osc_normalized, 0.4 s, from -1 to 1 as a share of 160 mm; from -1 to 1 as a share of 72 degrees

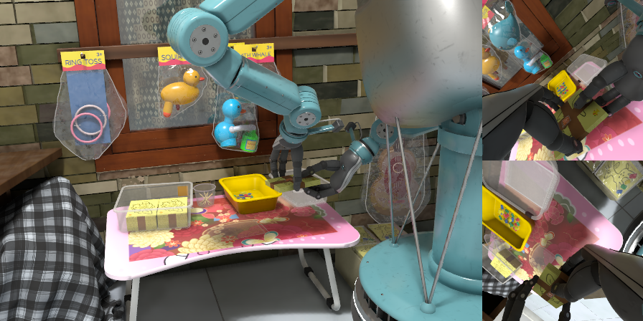R 331 221 395, 12 99 0, 0 0 -100, 9, tips 16 33 124, 20 58 125, 4 57 125. L 326 267 405, -1 0 -100, -100 -8 1, 71, tips 15 -4 125, 21 -90 126, 4 -90 125. Camera -729 704 807, 91 -28 -29, -30 -95 -4

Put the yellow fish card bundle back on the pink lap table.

[0.000, 0.000, 0.000, 0.000, 0.000, 0.000, 0.55, -0.001, -0.056, 0.002, 0.007, 0.058, 0.001, -0.002, 0.055, 0.001, 0.000, 0.000, 0.000, 0.000, 0.000, 0.000, -0.17, 0.000, 0.000, 0.000, 0.000, 0.000, 0.000, 0.000, 0.000, 0.000]
